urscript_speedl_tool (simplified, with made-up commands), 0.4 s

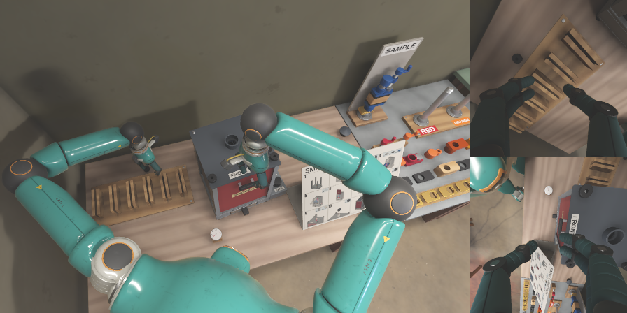R 49 666 333, 0 100 0, -47 0 88, 34, tips 0 -26 145, 12 25 147, -12 25 146. L -323 958 508, 0 100 -1, 82 -1 -57, 45, tips 0 32 146, 12 -30 147, -12 -30 147. Base. Camera 1109, 1 86 51, 100 -1 0

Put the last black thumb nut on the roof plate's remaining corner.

right: speedl(in_tool([0.000, 0.000, 0.000, 0.00, 0.00, 0.00]), a=5)
right: rq_move(186)
right: set_thumb([0.000, 0.000, 0.000])
right: set_index([0.000, 0.000, 0.000])
right: set_middle([0.000, 0.000, 0.000])
left: speedl(in_tool([0.048, -0.162, 0.144, 0.00, 0.00, -0.63]), a=5)
left: rq_move(164)
left: set_thumb([0.000, 0.000, 0.000])
left: set_index([0.000, 0.000, 0.000])
left: set_middle([0.000, 0.000, 0.000])
set_base([0.000, 0.000, 0.000])
